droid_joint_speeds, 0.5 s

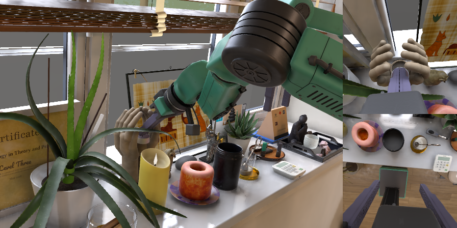R joints 113 31 -95 84 -71 98 -127, 427 -61 266, 0 0 -100, 0 -100 0, 80. L joints -57 141 37 104 55 -38 88, 640 193 170, 68 2 -73, 2 -100 0, 0. Torso joints 837. Camera 4 776 497, 65 -69 -30, -70 -70 10

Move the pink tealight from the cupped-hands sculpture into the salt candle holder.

[0.00, 0.00, 0.00, 0.00, 0.00, 0.00, 0.00, 0.00, 0.09, -0.10, -0.03, 0.19, -0.07, -0.08, 0.05, 0.99, 0.000]
